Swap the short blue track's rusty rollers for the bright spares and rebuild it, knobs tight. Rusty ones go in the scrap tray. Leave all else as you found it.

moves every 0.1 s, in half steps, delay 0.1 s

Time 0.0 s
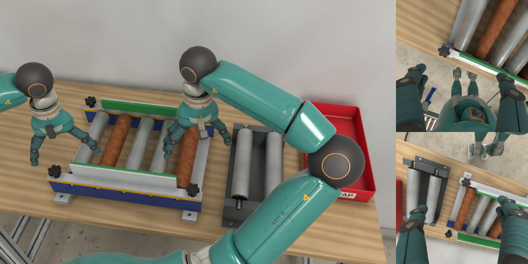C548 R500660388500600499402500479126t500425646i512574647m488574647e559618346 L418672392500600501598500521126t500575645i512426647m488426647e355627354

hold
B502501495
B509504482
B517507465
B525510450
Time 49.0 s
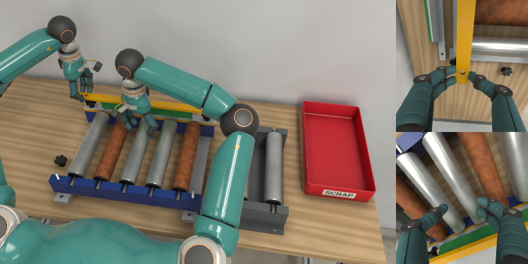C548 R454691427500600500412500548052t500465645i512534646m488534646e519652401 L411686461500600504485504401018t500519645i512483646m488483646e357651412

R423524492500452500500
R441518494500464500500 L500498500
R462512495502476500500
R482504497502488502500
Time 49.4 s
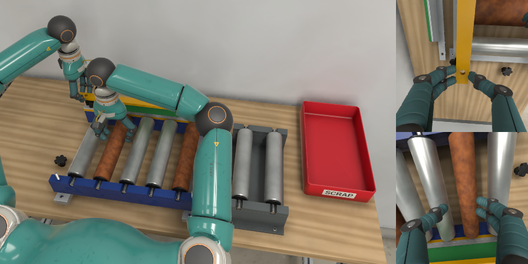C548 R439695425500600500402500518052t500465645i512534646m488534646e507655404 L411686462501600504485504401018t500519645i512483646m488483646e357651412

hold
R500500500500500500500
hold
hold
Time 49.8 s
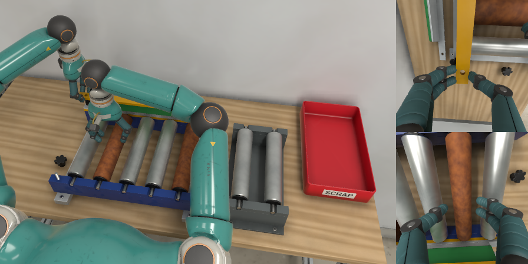C548 R437695425500600500401500515052t500465645i512534646m488534646e507655404 L411686462500600504485504401018t500519645i512483646m488483646e357651412

hold
hold
R500512502
R500524504
R500532504
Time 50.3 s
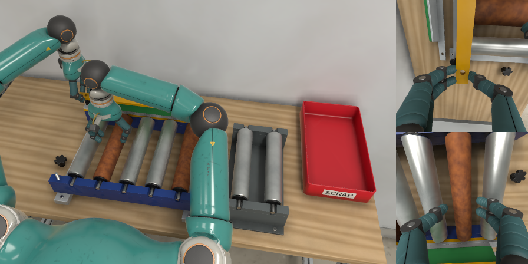C548 R437697425500600500401500515052t500465645i512534646m488534646e507656404 L411686461501600505485505401018t500519645i512483646m488483646e357651412

R500534502
R500532500
R500524500
R500514500
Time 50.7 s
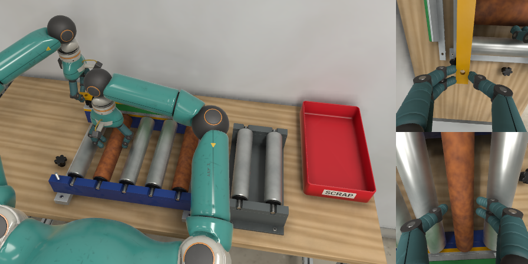C548 R437704426500600500401500515052t500465645i512534646m488534646e508660406 L411686462500600504485504401018t500519645i512483646m488483646e357651412

R500504500
hold
hold
hold
hold
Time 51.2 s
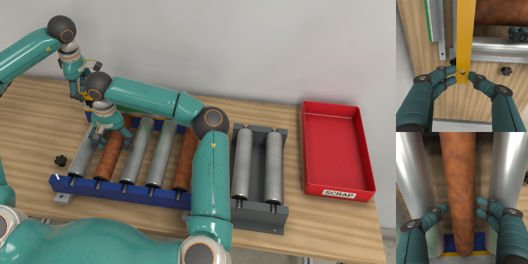C548 R437705426500600500401500515052t500465645i512534646m488534646e508660406 L411686461500600504485504401018t500519645i512483646m488483646e357651412

hold
Rt500508500i500492500m500492500
Rt500503500i500497500m500497500
Rt500514497i500489498m500489498
Rt500501500i500499500m500499500
Rt500513497i500490498m500489498
Rt500524492i500481495m500480495
Rt500532487i500474492m500474492
hold
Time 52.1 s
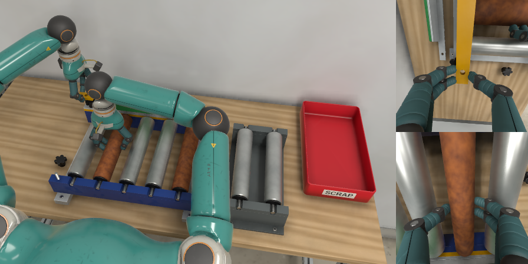C548 R437705426500600500401500515039t500472645i512528646m488529646e508660406 L411686461500600504485504401018t500519645i512483646m488483646e357651412

Rt500532486i500474491m500473491
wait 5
R500494500496500500500
R500486502488500503500
R498476504482500503500
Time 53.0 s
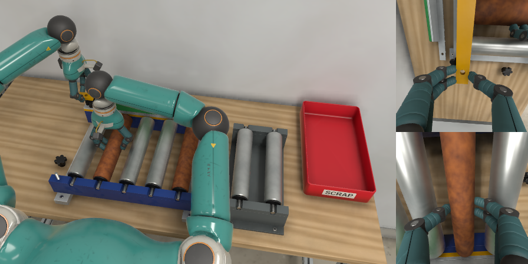C548 R437704426499600496401500515039t500472645i512528646m488528646e508660406 L411686462500600504485504401018t500519645i512483646m488483646e357651412

R500474502482500503500
R500476498488500503500
R499486492
R497494484e502492498
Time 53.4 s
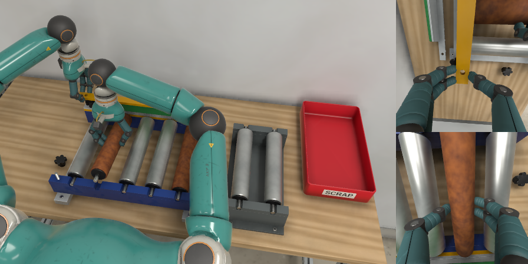C548 R437700425498599487401499515039t500472645i512528646m488528646e506660406 L411686462500600504485504401018t500519645i512483646m488483646e357651412

R496496476e502490498
R496496470e506492498
R496496466e506494498
R496492470e504494498
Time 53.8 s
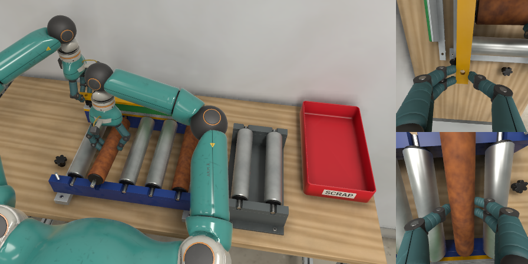C548 R436700419498599487401500515039t500472645i512528646m488528646e507659405 L411686462501600504485504401018t500519645i512483646m488483646e357651412

R496486476504500498500e502490496
R499474482508500497500e499478492
R499462488510500499500e499468488
R515454489512500499500
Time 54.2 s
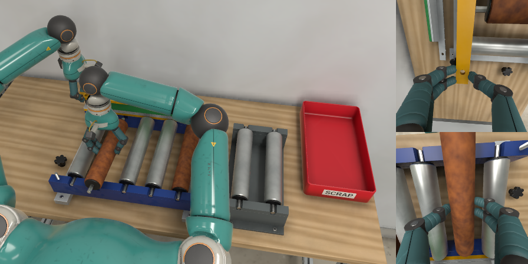C548 R436695415499600492401500515039t500472645i512528646m488528646e508655404 L411686462501600504485504401018t500519645i512483646m488483646e357651412

R541450485514500497500
R577462482512500497500e571472479
R605478480e606474466
R623494481e622490461 Li500515494m500514494
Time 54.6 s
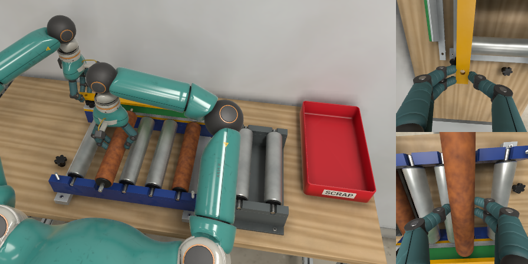C548 R451688412500600501401500515039t500472645i512528646m488528646e522649399 L411686462501600504485505401018t500519645i512483646m488483646e357651412

R629498481e621508457
R629498481e617514449
R629498481
R629496481
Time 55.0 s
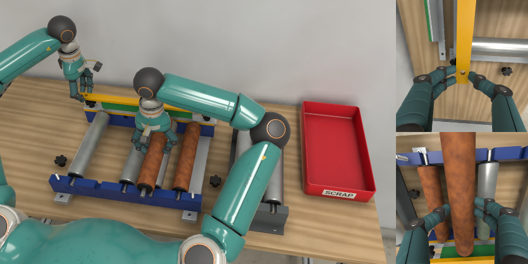C548 R482688407499600500401499515039t500472645i512528646m488528646e548651388 L411686462501600504485505401018t500519645i512483646m488483646e357651412

R629496481
R627496485e590522415
R630498491500500498500e580520410
R628498499500500494500e562520419
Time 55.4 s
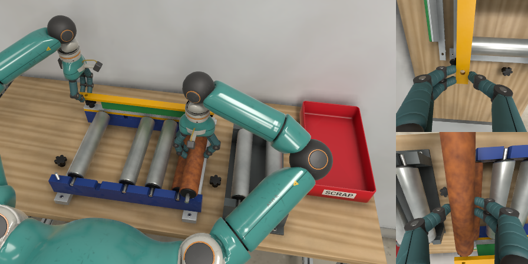C548 R507688405499600500401499515039t500472645i512528646m488528646e568657370 L411686462501600504485505401018t500519645i512483646m488483646e357651412

R627496511499500488500e543516435
R626496523497500486500e530514450
R625498531497500484500e519504461
R623498535499500482500e512492465
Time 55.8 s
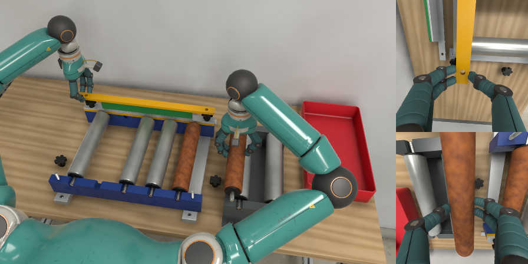C548 R534688409507600498401508514039t500472645i512528646m488528646e575659358 L411686462501600504485504401018t500519645i512483646m488483646e357651412

R623496535499500482500e506484470
R623496535499500484500e504490478
R623496535499500484500e501494490
R623496537499502482500e498496500
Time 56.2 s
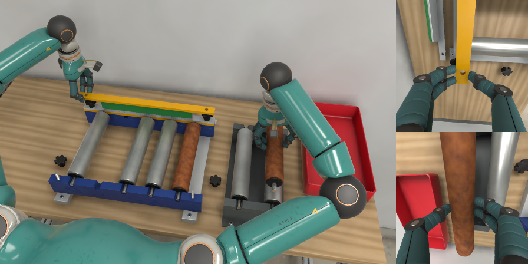C548 R561688416518598497403518514039t500472645i512528646m488528646e576657353 L411686462501600504485505401018t500519645i512483646m488483646e357651412

R623496537499502482500
R623498537499500482500
R621502535499500480500
R617508536499500482500
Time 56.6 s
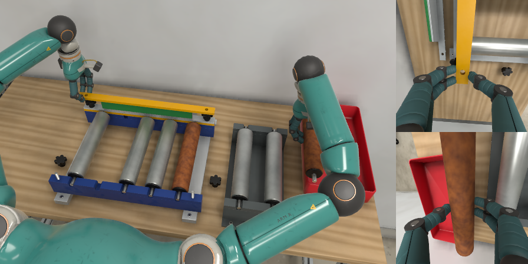C548 R588689423529595495406530514039t500472645i512528646m488528646e576658356 L412686462500600504485504401018t500519645i512483646m488483646e357651412

R611516536
R601524533
R588528530e485508537
R568526525e482502535
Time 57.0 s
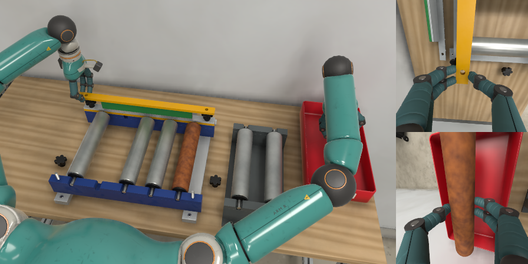C548 R610694430532594494407533514039t500472645i512528646m488528646e573660364 L412686462500600505485505401018t500519645i512483646m488483646e357651412

R547518519
R527508512
hold
hold
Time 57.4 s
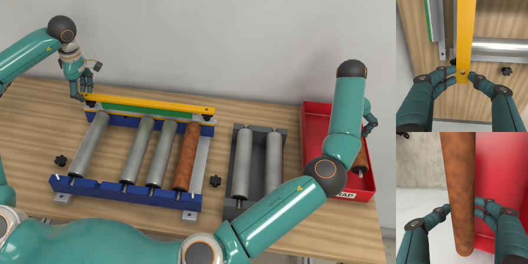C548 R617697432533594495407533514039t500472645i512528646m488528646e571661368 L412686462500600504485504401018t500519645i512483646m488483646e357651412

hold
R498496502500500498500
hold
hold
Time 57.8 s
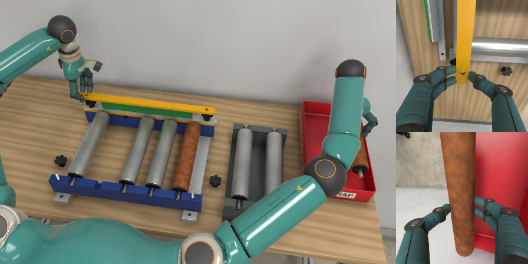C548 R617697432534594495407534514039t500472645i512528646m488529646e571661368 L411686462500600504485504401018t500519645i512483646m488483646e357651412

hold
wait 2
R498510500
R500526500
R500542500t500531487
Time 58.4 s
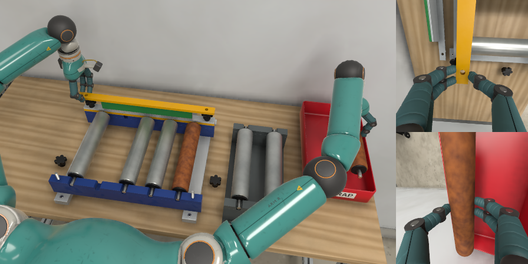C548 R617700433534594495407534514039t500472645i512528646m488529646e572662368 L411686462501600504485504401018t500519645i512483646m488483646e357651412

R500552500
R500554498
R500548498
R498534500
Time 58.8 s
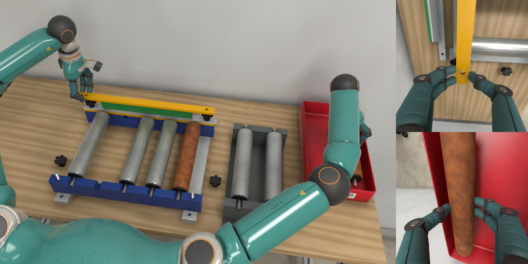C548 R617712432534594494407534514039t500472645i512528646m488528646e574666365 L412686462500600504485504401018t500519645i512483646m488483646e357651412

R498522500
hold
hold
R500504500
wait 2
Rt500516495i500486496m500486496
Rt500500499i500499500m500499500
Rt500499500i500501500m500501500
Rt500498500i500503500m500503500
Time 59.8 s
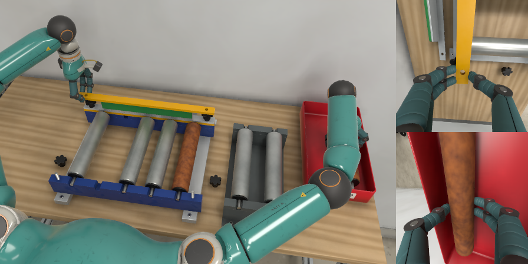C548 R617715433534594495407534514042t500470645i512529646m488529646e575667365 L411686461501600504485504401018t500519645i512483646m488483646e357651412

Rt500498500i500504500m500504500
hold
hold
hold
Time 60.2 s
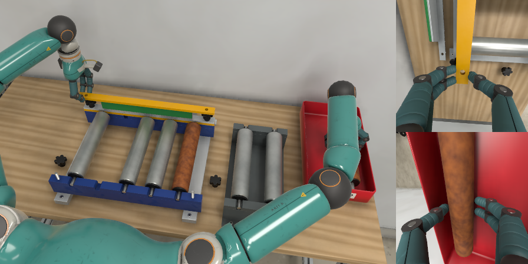C548 R617715432534594495407534514048t500467645i512532646m488532646e575667365 L411686461500600504485504401018t500519645i512483646m488483646e357651412

R500482500
R500460500
R500434500
R496418496t500499500
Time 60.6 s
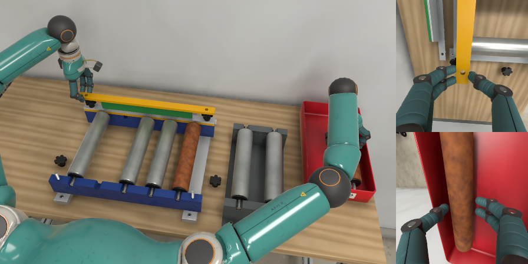C548 R617709432534594495407534514049t500467645i512533646m488533646e573665366 L411686462500600504485504401018t500519645i512483646m488483646e357651412

R475420490500500502500t500499501
R450436480500500506500e502470476
R430464469501500512500
R413488464503500516500
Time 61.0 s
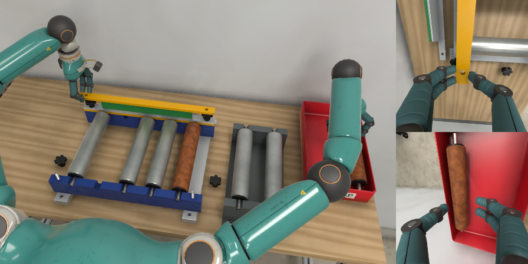C548 R610694430531595496406531514050t500466645i512533646m488533646e574660361 L411686462501600504485504401018t500519645i512483646m488483646e357651412

R407502463503500518500
R403504461501500518500
R401504459501500518500
R401504459501500520500
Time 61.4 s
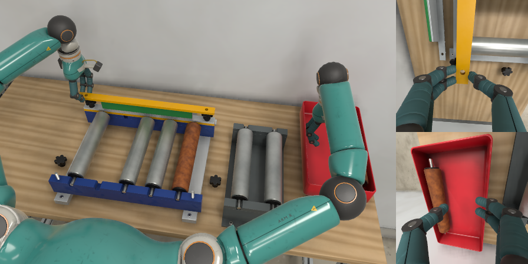C548 R590694421520598498403520514050t500466646i512533646m488533646e578661351 L411686461501600504485504401018t500519645i512483646m488483646e357651412

R403506461501500520500
R403506463501500518500
R409504464501500518500
R417504468501500516500
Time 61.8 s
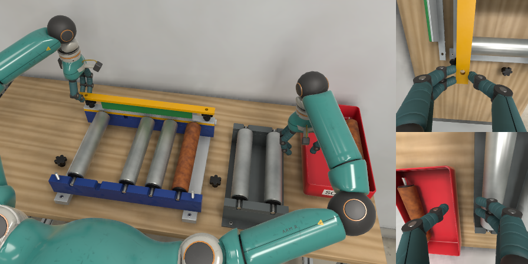C548 R568695413508600499401508514050t500466646i512533646m488533646e580661344 L411686461501600504485504401018t500519645i512483646m488483646e357651412

R438502474501500512500
R459502483501500510500
R479502491
hold
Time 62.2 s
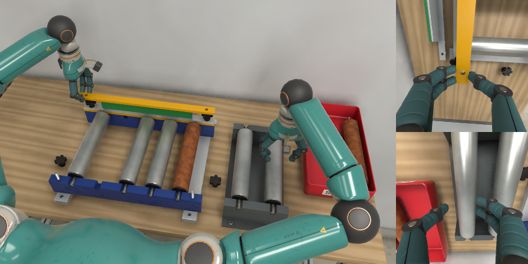C548 R557695408501600501401500514050t500466646i512533646m488533646e581662341 L411686461501600504485504401018t500519645i512483646m488483646e357651412

R498500500
hold
hold
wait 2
R498514500t500497500i500503500m500503500
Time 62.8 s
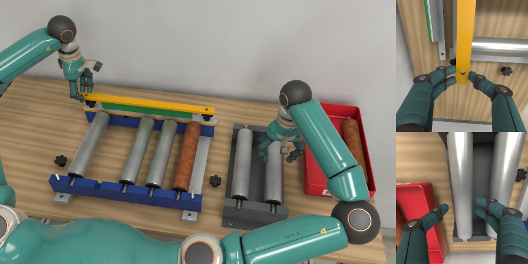C548 R556695408500600500401500514050t500466646i512533646m488533646e581662341 L411686461501600504485504401018t500519645i512483646m488483646e357651412

R496526498
R498536498t500498500
R498540498
R500536500
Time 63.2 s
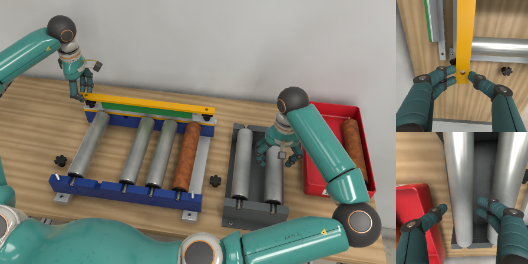C548 R555703407500600500401500514055t500464646i512535646m488535646e581663340 L411686461501600504485504401018t500519645i512483646m488483646e357651412

R500528500
R500516500
hold
hold
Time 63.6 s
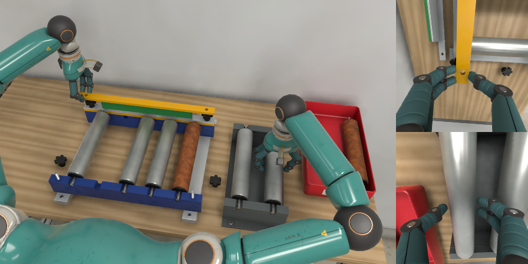C548 R556706407500600500401500514055t500464646i512535646m488535646e582663339 L411686461501600504485504401018t500519645i512483646m488483646e357651412

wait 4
Rt500508500i500492500m500492500
Rt500512500i500489500m500488500
Rt500505500i500496500m500496500
Rt500508498i500494499m500494499
Rt500521493i500485496m500484496
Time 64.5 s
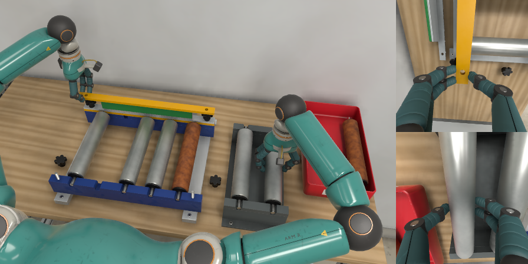C548 R556706407500600500401500514044t500470646i512531646m488531647e582663339 L411686461501600504485504401018t500519645i512483646m488483646e357651412

Rt500532486i500475492m500475492
Rm500475492
Rt500533486i500473492m500473491
Rt500532487
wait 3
R500490500
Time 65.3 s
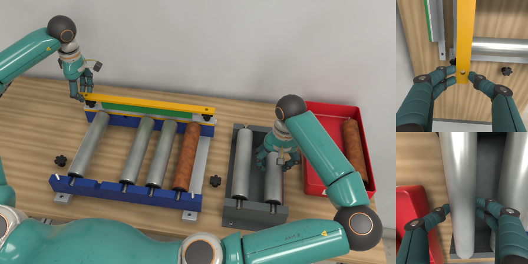C548 R556706407500600500401500514041t500471645i512530646m488530646e582663339 L411686461501600504485504401018t500519645i512483646m488483646e357651412

R500474500
R498450500
R496424500e491480517
R474422498
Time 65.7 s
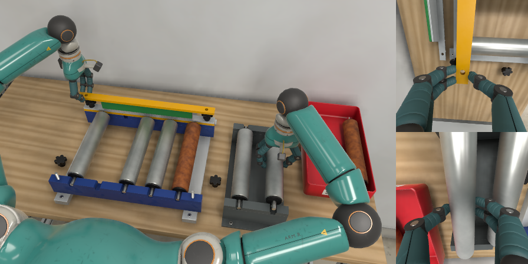C548 R555697407500600500401500514041t500472645i512530646m488530647e581661341 L411686462500600504485504401018t500519645i512483646m488483646e357651412

R431442493
R399470489
R381486489
R375494489
